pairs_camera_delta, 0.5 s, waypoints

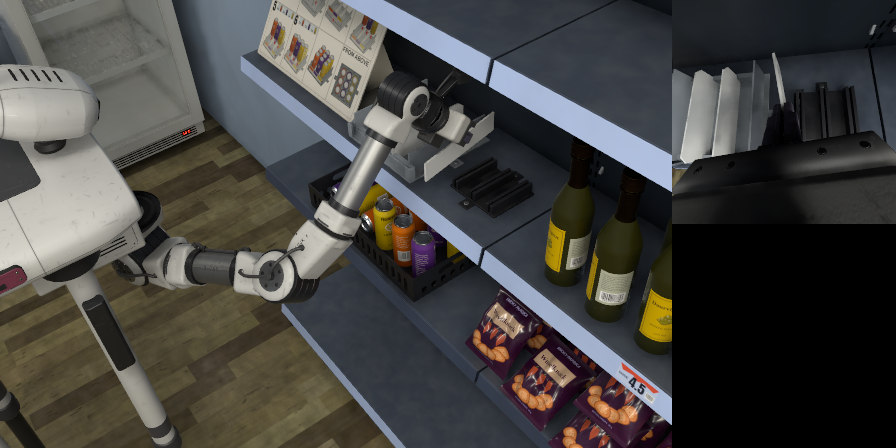R 234 -163 1320, 57 18 80, 68 44 -58, 3. Base. Camera 1259, -11 -73 -68

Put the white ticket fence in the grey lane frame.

position x=-100 y=-29 z=+18 rotation rx=+1.0 ry=-24.6 rz=-26.7 grip=-3 | base forward=+0 left=+0 turn_left=+0.0
